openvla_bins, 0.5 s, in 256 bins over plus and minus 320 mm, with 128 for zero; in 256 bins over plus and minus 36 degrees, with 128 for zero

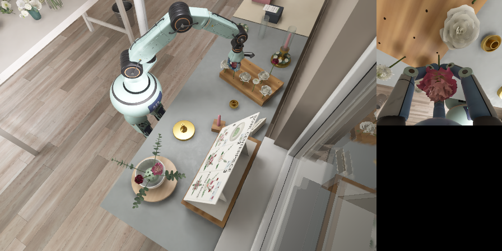R 290 -357 1442, 8 50 86, -67 67 -32, 1, tips 0 -10 145, 7 5 145, -6 3 143. Base. Camera 1236, -7 -50 -87

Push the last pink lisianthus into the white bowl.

109 153 94 128 128 128 0 128 129 127 127 127 127 129 128 128 128 128 128
